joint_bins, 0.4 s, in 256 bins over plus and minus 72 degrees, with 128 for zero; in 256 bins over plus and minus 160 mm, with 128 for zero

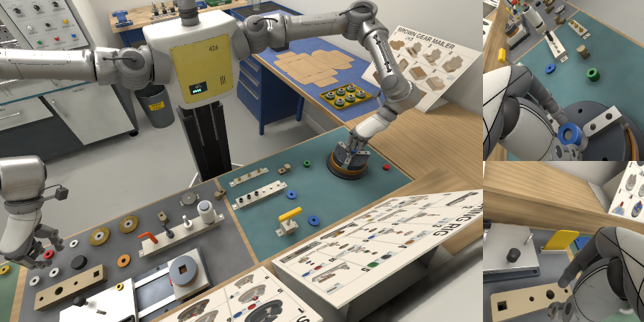R joints 51 112 -71 106 -112 49 -108, 474 -614 170, 0 1 -100, 71 -70 0, 10, tips 16 33 135, 17 71 136, 7 47 81, -11 43 71. L joints 65 81 -76 96 132 -62 -80, 562 391 103, 0 0 -100, 6 100 0, 14, tips 15 -29 134, 17 -71 135, 7 -48 68, -11 -47 60. Torso joints 770. Camera 897 -240 732, -60 27 -75, 47 88 -6

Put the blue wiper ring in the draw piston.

128 128 128 128 128 128 128 26 128 128 128 128 128 128 128 128 128 128 128 128 127 127 127 127 128 129 127 1 128 129 128 128 128 128 128 128 128 128 128 128 128
